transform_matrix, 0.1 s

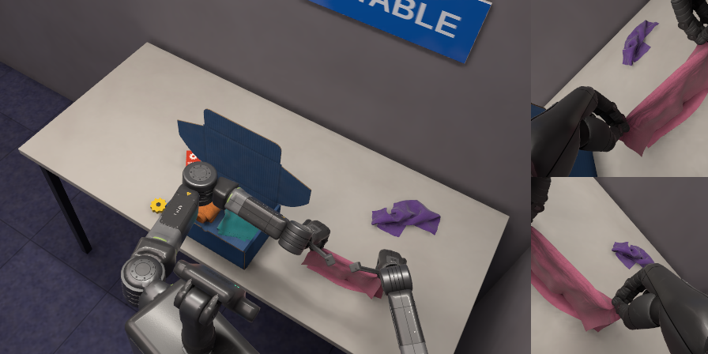R 570 -112 925, 2 1 -100, 87 50 2, 0, tips 13 52 119, 19 56 125, 4 56 126, -12 51 122, -27 53 110. L 499 70 924, 2 0 -100, -99 -10 -2, 0, tips 13 -52 119, 22 -48 123, 4 -56 125, -13 -50 122, -28 -52 109. Base. Camera -176 -316 2297, 44 40 -81, 71 -70 4
right matrix: -0.496 0.868 0.020 0.570 0.869 0.495 0.012 -0.112 0.000 0.023 -1.000 0.925; gripper: 0.000; thumb: 0.013 0.052 0.119; index: 0.019 0.056 0.125; middle: 0.004 0.056 0.126; ring: -0.012 0.051 0.122; little: -0.027 0.053 0.110
left matrix: 0.104 -0.994 0.023 0.499 -0.995 -0.104 0.001 0.070 0.001 -0.023 -1.000 0.924; gripper: 0.000; thumb: 0.013 -0.052 0.119; index: 0.022 -0.048 0.123; middle: 0.004 -0.056 0.125; ring: -0.013 -0.050 0.122; little: -0.028 -0.052 0.109
base: 0.000 0.000 0.000

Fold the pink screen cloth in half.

right matrix: -0.473 0.881 0.010 0.553 0.881 0.473 0.003 -0.120 -0.002 0.011 -1.000 0.933; thumb: 0.019 0.070 0.108; index: 0.020 0.038 0.118; middle: 0.005 0.047 0.121
left matrix: 0.087 -0.996 0.013 0.488 -0.996 -0.087 0.001 0.069 0.000 -0.013 -1.000 0.933; thumb: 0.019 -0.070 0.109; index: 0.020 -0.038 0.118; middle: 0.005 -0.046 0.121
